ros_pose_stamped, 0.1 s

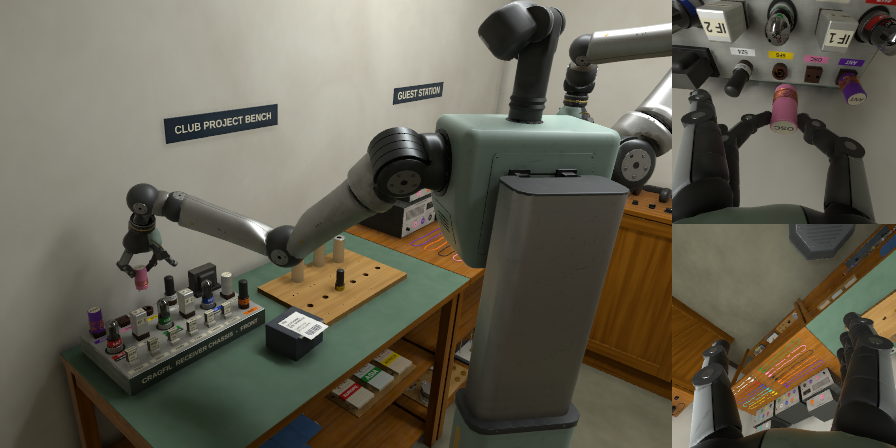R 416 -338 501, 0 0 -100, 0 100 0, 126, tips 0 -75 145, 23 74 147, 0 74 147, -23 74 147. L 381 824 210, 28 19 -94, -65 76 -4, 24, tips 0 22 143, 23 -86 142, 0 -20 146, -23 -77 146. Base. Camera -843 501 845, 91 -14 -38, -14 -99 4
right_pose: {position: {x: 0.4159, y: -0.3375, z: 0.5007}, orientation: {x: 0.000, y: -1.000, z: 0.000, w: 0.001}}
right_gripper: {position: 0.1261}
right_thumb: {thumb_x: 0.0000, thumb_y: -0.0753, thumb_z: 0.1451}
right_index: {index_x: 0.0230, index_y: 0.0736, index_z: 0.1467}
right_middle: {middle_x: 0.0000, middle_y: 0.0736, middle_z: 0.1467}
right_ring: {ring_x: -0.0230, ring_y: 0.0736, ring_z: 0.1467}
left_pose: {position: {x: 0.3807, y: 0.8236, z: 0.2100}, orientation: {x: -0.345, y: 0.923, z: 0.041, w: 0.169}}
left_gripper: {position: 0.0241}
left_thumb: {thumb_x: 0.0000, thumb_y: 0.0220, thumb_z: 0.1434}
left_index: {index_x: 0.0230, index_y: -0.0864, index_z: 0.1417}
left_middle: {middle_x: 0.0000, middle_y: -0.0197, middle_z: 0.1456}
left_ring: {ring_x: -0.0230, ring_y: -0.0774, ring_z: 0.1457}
base: {forward: 0.0000, left: 0.0000, turn_left: 0.000}

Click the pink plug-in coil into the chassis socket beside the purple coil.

right_pose: {position: {x: 0.4157, y: -0.3372, z: 0.5008}, orientation: {x: 0.000, y: -1.000, z: -0.001, w: 0.001}}
left_pose: {position: {x: 0.3662, y: 0.8634, z: 0.1864}, orientation: {x: -0.345, y: 0.922, z: 0.046, w: 0.169}}
left_gripper: {position: 0.0094}
left_thumb: {thumb_x: 0.0000, thumb_y: -0.0140, thumb_z: 0.1234}
left_index: {index_x: 0.0230, index_y: -0.0878, index_z: 0.1405}
left_middle: {middle_x: 0.0000, middle_y: 0.0322, middle_z: 0.1066}
left_ring: {ring_x: -0.0230, ring_y: -0.0773, ring_z: 0.1457}
